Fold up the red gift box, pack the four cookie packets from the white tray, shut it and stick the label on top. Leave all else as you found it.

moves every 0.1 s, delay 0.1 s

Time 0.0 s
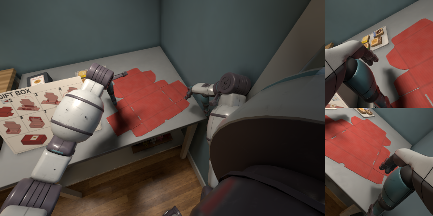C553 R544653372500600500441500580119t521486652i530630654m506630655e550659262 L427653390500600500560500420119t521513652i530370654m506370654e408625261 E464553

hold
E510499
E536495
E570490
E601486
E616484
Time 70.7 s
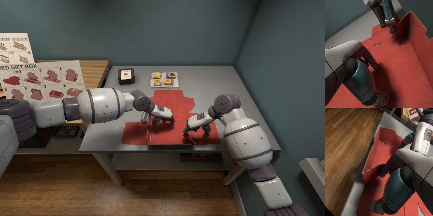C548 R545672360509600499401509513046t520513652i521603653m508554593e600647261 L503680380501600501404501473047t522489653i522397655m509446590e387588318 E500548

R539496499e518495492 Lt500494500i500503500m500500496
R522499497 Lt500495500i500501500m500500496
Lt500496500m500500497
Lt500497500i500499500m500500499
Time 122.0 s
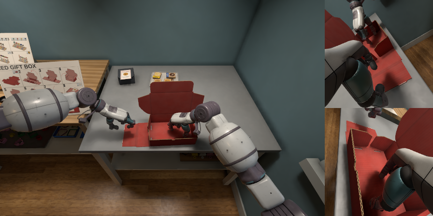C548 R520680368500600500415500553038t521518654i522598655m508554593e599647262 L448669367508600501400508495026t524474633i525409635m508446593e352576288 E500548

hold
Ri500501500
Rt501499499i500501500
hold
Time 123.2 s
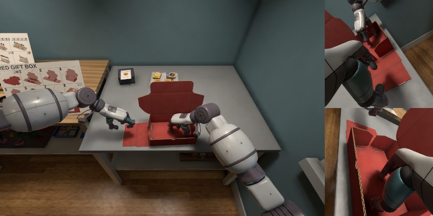C548 R520681369499600501415498553037t521518653i521597655m508554593e599647262 L447669367509600500401509495026t524474633i525409635m508446593e352576288 E500548

Rt503499501 L502520501
R501511499 L503538501
Ri500503500 L503544500
L501532503e508513504
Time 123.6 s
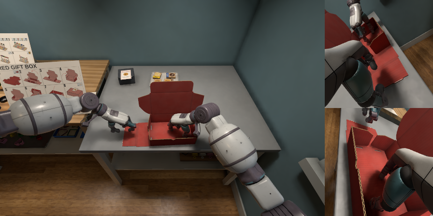C548 R520681369499600501415499553037t521518653i521598655m508554593e599647262 L448678367509600500401509495026t524474633i525409635m508446593e354580289 E500548

R501512499 L500523502
L501517501
L506509501
L510505502
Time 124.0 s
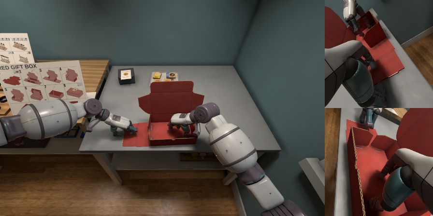C548 R520681369499600501415499552037t521518654i522598654m508554593e599647262 L449686368509600500401509495026t524474632i525409635m508446593e357585291 E500548

Rt502498500i499503501 L513505502500499500500
Rt503498500 L512505502i500500501
L508504501i500499501
Rt503498500i500504500 L506505500t500500501
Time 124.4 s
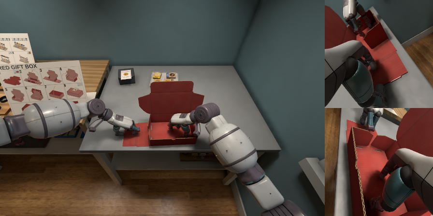C548 R520681369499600501415498552037t521518653i521597655m508554593e599647262 L452686368508600501400508494027t524475633i525411634m508446593e358585293 E500548

Lt500499501
Lt500498501
Rt504498500 Li499498501
Ri500505500 L504502500500501495500
L502496500500501487500
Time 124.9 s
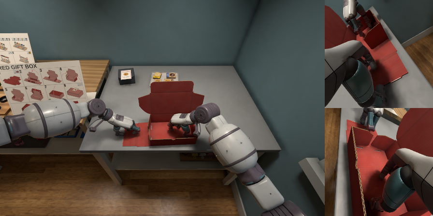C548 R520681369499600501415498552038t521518653i521598654m508554593e599647262 L452686368508600501400508494028t524476634i525409635m508446593e358585293 E500548

L501491500500501481500t500497500
Rt504497501i500504501 L500489500501500478500t500496499i500501499
L500487501501500478500e498520480
L501486501501500478500t500494498e501520483
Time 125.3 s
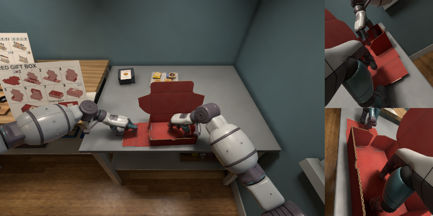C548 R520681368499600501415498552038t521517653i522597654m508554593e599647261 L452682367532595502405532495029t524477635i525409635m508446593e357591285 E500548

R501512499i499505501 L503486501501500478500e504522485
Ri499506501 L506486501501500478500t500494497e509529483
L508487501501500478500t500494498e514535483
Rt502499500 L510487501501501479500t500494498e518538484
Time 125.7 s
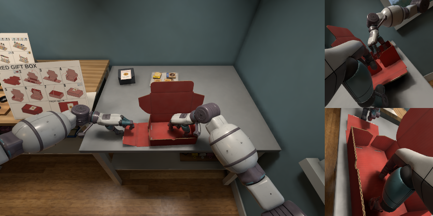C548 R520681369499600502415498552039t523517653i522597655m508554593e599647262 L453675368557582503418558495027t524475633i525409635m508446593e357599278 E500548

Ri499507500 L513490500500501482500t500496500e519535488
Rt501499500i499507500 L517494501500500488500e518530491
Ri499507500 L520498502e516523494
Rt501500501 L522502501500500500500t501502503e514519496
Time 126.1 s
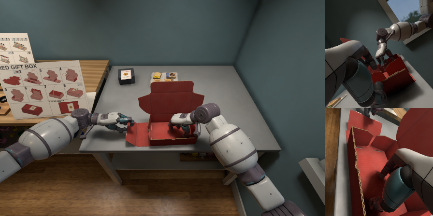C548 R520681369499600501415498552038t522517653i521597655m508554593e599647262 L457669368573569504432573496020t524468630i525409635m508446593e363611273 E500548

Ri499508500 L523497501499500503500e508510499
L525485501499500504500t501507505e500500502
Rt501499500 L524473504500500503500t500505503e495491506
L523474503500500503500t500504502
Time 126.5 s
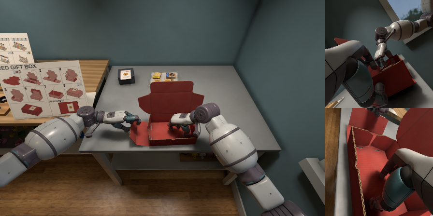C548 R520680368499600501415499552038t522518654i521598655m508554593e599647262 L466664368570572504428570496024t525472633i525409635m508446593e366615272 E500548

Rt500499500 L524480502500500502500
Rt500499500 L525483502500500502500
L526485503500500502500
Rt500499500 L528489503499500502500t500500499
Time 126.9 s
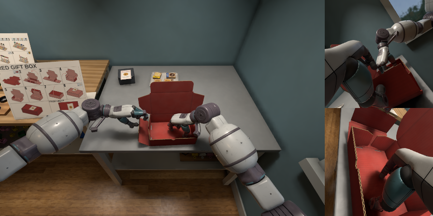C548 R520681369499600501415499552038t522518653i521598655m508554593e599647262 L476656369567574504426567496028t525476635i525409635m508446593e365612275 E500548

L529493502499500502500t499499499e507498514
Rt499499500 L530495502500500502500e508498515
L516498502500500502500t500499499
L493503501500500502500t500499499
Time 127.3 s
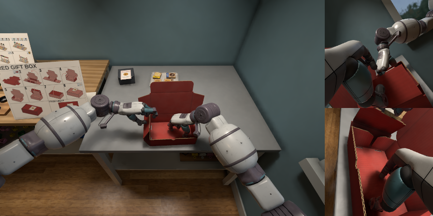C548 R520681369499600501415498553038t522517653i521598655m508554593e599647262 L487652369564576503424564496027t524475634i525409635m508446593e367611281 E500548

L473508501500500502500t500499499
Rt499499500 L465510500500500502500
Ri500508500 L466516500499500503500e488493490
L467524500499500504500e491494492
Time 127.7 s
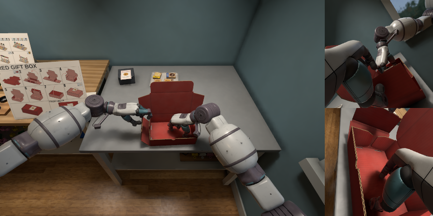C548 R520681369499600501415498553038t522517653i521598655m508554593e599647262 L477655369562578504422562496026t524474633i525409635m508446593e364609279 E500548

Rt499500500 L468531500499500505500e494497493
L468533500499500505500e496500493
Rt498499500 L474527500499500504500e497500495
L486515501
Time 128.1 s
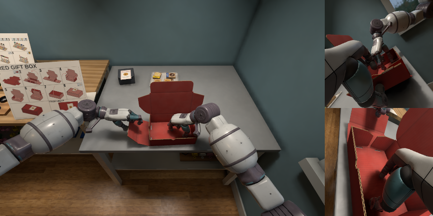C548 R520681369499600501415498553038t522518653i522598654m508554593e599647262 L464667368557582503418557495026t524474633i525409635m508446593e361608275 E500548

Ri499507500 L496504502500500501500
hold
Rt498500500
hold
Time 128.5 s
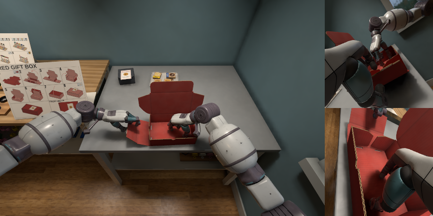C548 R520681369499600501415499553038t522518653i521598654m508554593e599647262 L462669368556583503417556495026t524474633i525409635m508446593e361608275 E500548

L500502501
hold
Rt499499500 L501504501
hold
L500503501
hold
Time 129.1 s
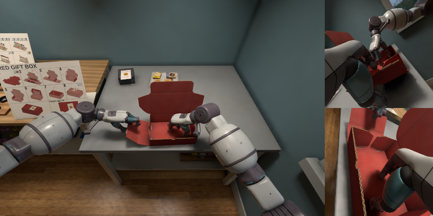C548 R520681369499600501415499553038t522518653i521598654m508554593e599647262 L462669368556583503417556495026t524474633i525409635m508446593e361608275 E500548

Rt500499501i500507501
hold
Lt500501502i499499503
Rt500499500 Lt501506510i498491512
Lt502518518i497477518
Lt501531517i498470514
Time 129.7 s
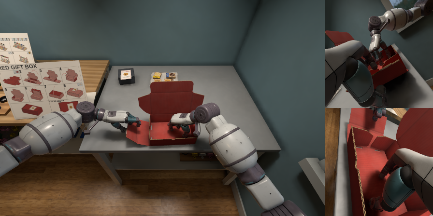C548 R520681369499600501415499553038t522518653i522598655m508554593e599647262 L462669368556583503417556495034t525478640i523402644m508446593e361608275 E500548

Rt500499500i499508500 Lt500529509i500476505
Lt497519501
Lt496507499
Lt497504499i500497500
Rt501499500 Li500497499
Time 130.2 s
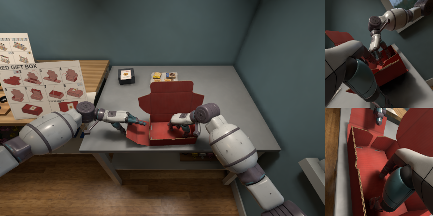C548 R520681369499600501415498553038t522518653i521598655m508554593e599647262 L462669368556583503417556495082t522512653i522373653m508446593e361608275 E500548

hold
hold
R500511499 L498489501500500501500t500493501i500510502
R500510499 L495477501500500502500t500489501i500514502
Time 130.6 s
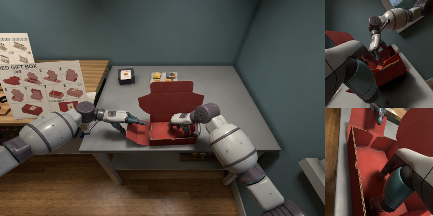C548 R520681369499600501415498553038t522518653i521598655m508554593e599647262 L462669368556583503417556495084t522513652i522371653m508446593e361608275 E500548

R500509499 L486472501500500506500t500487501i500515502
R500508500 L477479498499500510500t500489500i500512500e480470500
R500507500 L470483498499500512500t499490500i499511500e479467499
R500506500t501498501 L468486498499500512500t499490500i499510500e481470498
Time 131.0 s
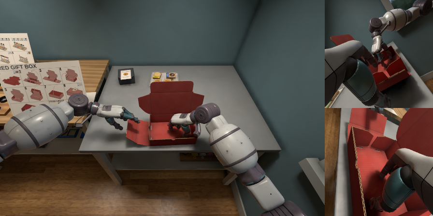C548 R520681368499600501415498553038t522518653i521599655m508554593e599647261 L455659367547588503412547495059t522498653i522390655m508446593e355600274 E500548

L468491498499500512500t500489500i500510500e485475497
R500506499i499505500 L470497498499500511500t500489500i500511500e489480497
Rt500503500i501498500m501500499 L479509500t500490500i500505500e496492498
Rt499508499i501491500m501500497 L488522500t500498500i500501500
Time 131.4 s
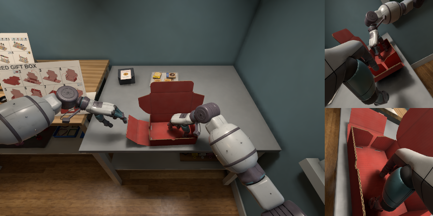C548 R520681368499600501415499553040t522518654i521602655m508554593e599647262 L442656366533594503406533495039t521485653i521403655m508446593e348589272 E500548

Rt500512498i502486499m500499496 L494531499499500499500t501498500i501504500m500500499
Rm500500496 L496529500t500501500i500502500m500499500
Ri502488499m500500496 L504523501500500501500t500497500i500502500m500500501
Rt499491501i500501500m500501504 L514515501500500503500t500497500i500503500m500500501
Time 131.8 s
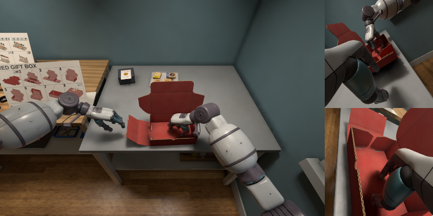C548 R520681368499600501415498553026t522528652i522595654m509554589e599647261 L439667366534594502406534494036t521482653i522406655m508445592e350592271 E500548

Rt499489501i500504500 L529498502500500500500t501492499i501507499m500500497
Rt499490501i499506501 L539485501500500497500t500498500i500499500m500500499e507503511
Rt499492501 L543477502500500495500i499497500m500500501e507502512
Rt499494501i499505501 L542477502500500494500i499495500m500500502e508504512
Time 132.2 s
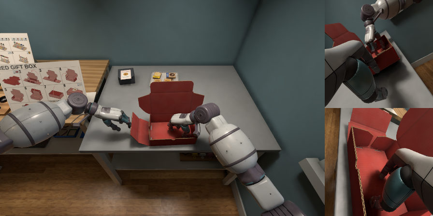C548 R520681368499600501415499553035t521520653i522596654m509554593e599647261 L451665367534594502406535494029t522477653i522409654m508446591e353595275 E500548

Rt500496500 L538483502500500495500i499498500
Ri500505500 L533490502500500496500
L530494502500500497500
Rt500501500i500506500 L531496502500500497500
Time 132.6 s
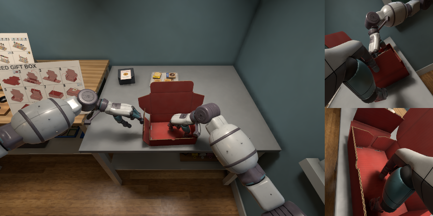C548 R520681368499600501415498553040t521515653i521597655m509554593e599647261 L466658367540592502409540495032t521478653i521406654m508446593e356597279 E500548

L535500503500500497500i500498500e514510512
L538506503500500497500e518512513
Rt500502500i499506500 L532513503500500496500e518516509
L521519502501500495500
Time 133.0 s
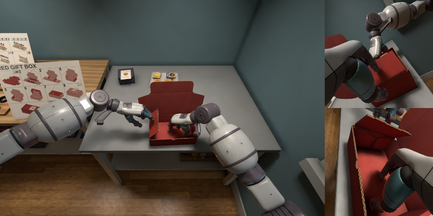C548 R520681368499600501415499553040t521516653i522597654m508555593e599647261 L480658368544590502410544495032t521478653i522406654m508446593e362601285 E500548

Rt500502500 L507527500501500494500i499498501
Ri499505501 L496528500501499493500
Ri500505501 L491527499500499494500
Rt501503500 L491525499500500495500i500502500
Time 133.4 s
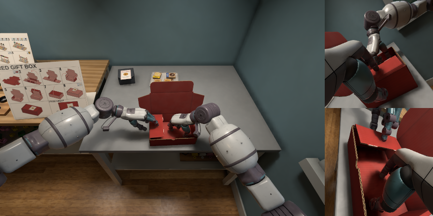C548 R520681368499600501415499553039t521517653i521598655m509555593e599647261 L483667368552586503415552495034t521478653i521402655m508446593e368609283 E500548

Rt500502500 L498518500i500504500
L505513501i500505499
L508508502e505501505
L508510501i500505499
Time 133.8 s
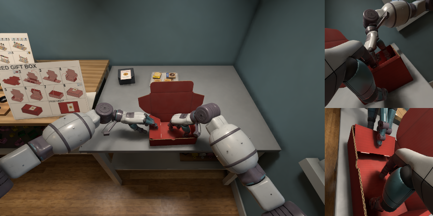C548 R520681368499600501415498553038t521518653i521598655m509555593e599647261 L484673368555584503417555496033t521479653i521404655m509446592e371615280 E500548

L508513501
L509515501i500503500
R500506501499500499500i500505500 L509518501
L509519501m500500507
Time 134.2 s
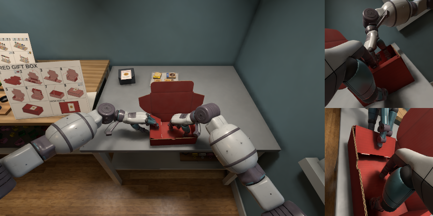C548 R520681369499600501415498553038t521519653i521599655m509555593e599647262 L486673370555583504417555496032t521479653i521407654m509446588e372615282 E500548

Rt501500500 L508519501
L507518500m500500509
Rt501499500i501503500 Lm499500510
L506519500i499500500m499500511
R500506502t502499500i501503500 Li500499500m499500512
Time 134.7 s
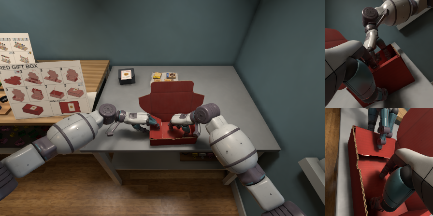C548 R520681369499600502415499553038t521519653i521599655m509555593e599647262 L487674370555583505417555496031t521478653i522407655m509446586e373616282 E500548

Lm500500513
Rt502498500i501502500 Lm500500514
hold
Ri501502501 L507518500t500499500m500499512
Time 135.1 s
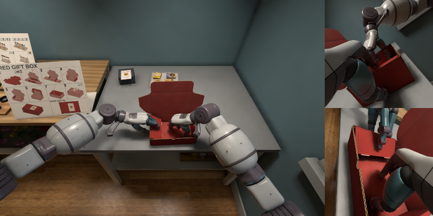C548 R520681369499600502415499553038t521519653i521600654m509555593e599647262 L487674370555583506417555496031t521478653i522406655m509447587e373616282 E500548

Rt502498501 L508513501497501506500t500495500m500499507
Ri501501501 L509506501496501511500m500499506
L510502502496501516500t500495500
Ri501502500 L510501501497501517500t500496500e498471529
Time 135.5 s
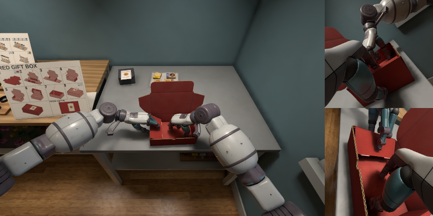C548 R520681369499600502415499553039t522517653i521598655m509555593e599647262 L487673369549587505413549495028t521475653i522406655m509447587e372613284 E500548

Rt500501500 L507501501498501518500t500496500
L505501500498501518500t500494499i500506500m499498505
L504502500497500518500m499498502
Rt498501499 L503503500498500518500t501494499i501506499m500499500
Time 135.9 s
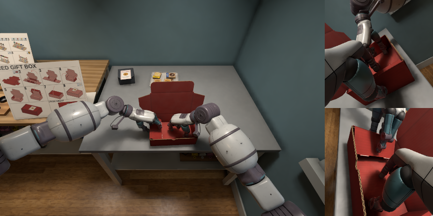C548 R520681368499600501415499553040t523516654i522598655m509555593e599647261 L488673369528596502404528495025t521473654i522407655m509447590e370602294 E500548

Rt498502499 L501503501498500518500t501492499i500505499m500500498
L500502500499500516500t501492499
L499502500499500511500t501492499i501504500m500500498
L497502500t501492498i501505499m500500498
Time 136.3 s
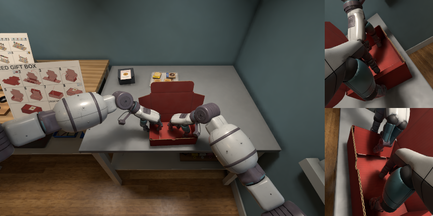C548 R520681368499600501415499553038t521518653i522598655m509555593e599647261 L487674369505600500400505494019t522469653i522413654m508446589e373594302 E500548

Ri499503501 L496502500t501492498i501507499
L495501499t500491498i500508499m500500498
Rt500499500 L496501499t500492498i500507499
Ri499504500 L496502499t500492499i501508499
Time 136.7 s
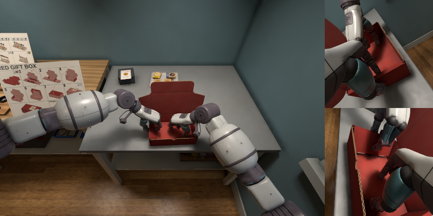C548 R520681368499600502415498553037t521518653i522597655m509555593e599647261 L486674369500600500400500494012t522464652i523417654m509446586e373593304 E500548

L497503500t501492498i501509498m500500499
L496502500t501492499i501510498
L496502500t501491498i501510497m500499498
Ri498504500 Lt501491498i502510497e498496501
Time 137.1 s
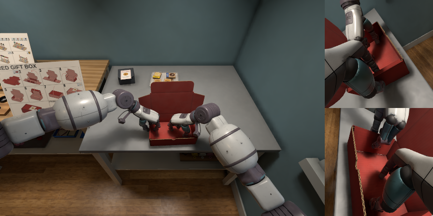C548 R520681368499600501415498553038t521518653i522598655m509555593e599647261 L484674369500600500400500494003t522458651i524422653m509446585e372593303 E500548

L498502499t501491498i502511497
Lt501492498m500500499
Lt501491497i501510497m500500499
Lt502490497i501510497m500500499
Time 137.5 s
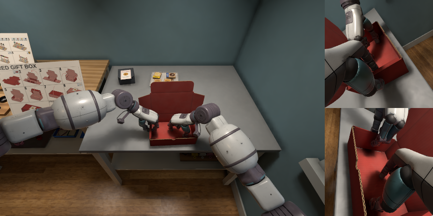C548 R520681368499600501415498553038t521518653i521598655m509555593e599647261 L484674369500600500400500494000t522453651i525427652m509445583e372592303 E500548

Lt502489497i502511497m500500499
Rt500500501 Lt502488496i502512496m500500498
Ri500504500 L500503500500500499500t502490497i501511497m500500498
Ri500504499 L500506500t502492498i501510498m500499498
Ri500503499 L499509500500500499500t502493498i501508498
L499513500t502493498i501507498m500500499
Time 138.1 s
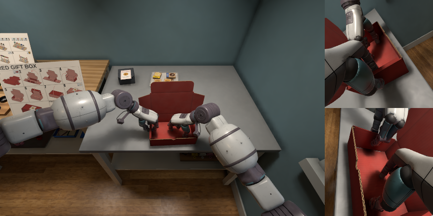C548 R520681368499600501415499553038t521518654i521599655m509555593e599647262 L484674369501600500400501494000t522452651i524428653m509445580e372592303 E500548

L499517500t502494498i501505498m500500499
L499519500t500494498
Ri500499501 L498521499
Rt501498500 L498522499
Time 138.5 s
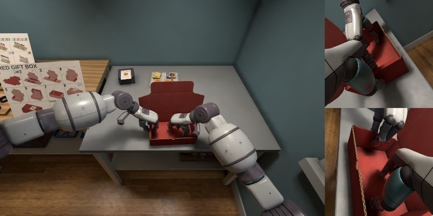C548 R520681369500600501415500553039t521519654i521601654m509555593e599647263 L484675370502600501400502494000t523455652i525430652m509443576e372593303 E500548

Ri501498501 L497523499498500500500
Rt501497500 L496524499i500502500
Ri501497500 L496523499t500491498
hold
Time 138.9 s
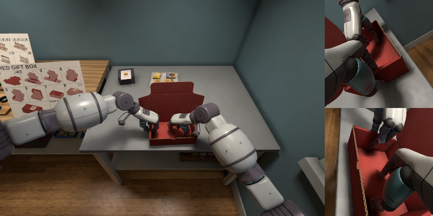C548 R520681369499600501415499553038t521519653i521601655m509555593e598647263 L484676370501600502400501494000t523457652i525431652m509443575e373594304 E500548

Rt502496500i501496500 L495523499
hold
Ri501495500
Ri502495500
Ri502494500 Lt500491498m500500503
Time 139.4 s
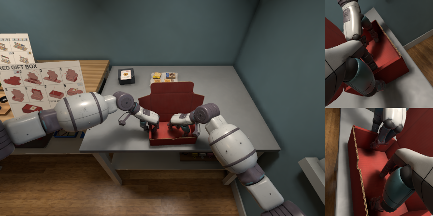C548 R520681369499600501415499553040t521518653i521601654m509555593e598647262 L485677370501600502400501494000t522458653i525431652m509444574e373594304 E500548

Rt502497500 L496521499497500505500t500496499m500500502
Ri502494500 L497519499497500511500t500501500i500499500m500500501
Ri502494500 L497515499497499509500
Ri501494500 L496509499497499502500t500501500i500499500m500500502
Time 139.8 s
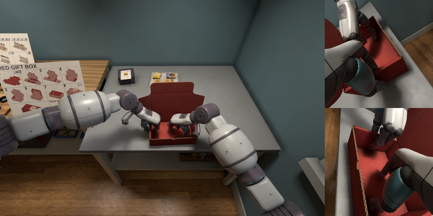C548 R520681369499600501415498553040t522516653i522599654m509555593e598647262 L485677370491600501401491495001t522459653i525431652m509444571e375592306 E500548

Rt501499500i501494500 L494502499498499497500t500501500i500499500m500500502
L493495499499500494500t500503500i499496501m500501503
Rt500501500i501494500 L494482499499500493500t500507500i499491501m500501508
L497468500t500510500i498485501m500501515e487486495
